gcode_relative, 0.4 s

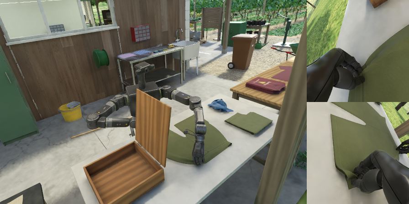R 394 -52 17, 4 0 -100, 29 96 1, 2, tips 14 34 126, 22 51 126, 4 51 127, -13 48 122, -28 50 109. L 720 189 18, 8 7 -99, -76 65 -1, 4, tips 15 -35 125, 21 -58 126, 4 -51 126, -13 -48 121, -28 -49 110. Base. Camera 1528 -271 982, -86 21 -47, 28 96 -9

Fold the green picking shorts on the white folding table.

T1 G91 G1 X0.2 Y-0.1 Z0.0 A0.0 B0.0 C0.0 S0.0
T1 M100 (thumb) 3.7 30.5 -13.8
T1 M100 (index) -2.7 -15.1 -6.6
T1 M100 (middle) 0.9 -7.8 -4.0
T1 M100 (ring) -0.1 -1.0 -0.7
T2 G91 G1 X0.1 Y0.5 Z1.3 A0.0 B0.0 C0.0 S0.0
T2 M100 (thumb) 2.8 -25.0 -11.9
T2 M100 (index) -0.7 12.6 -5.3
T2 M100 (middle) 0.7 5.7 -3.8
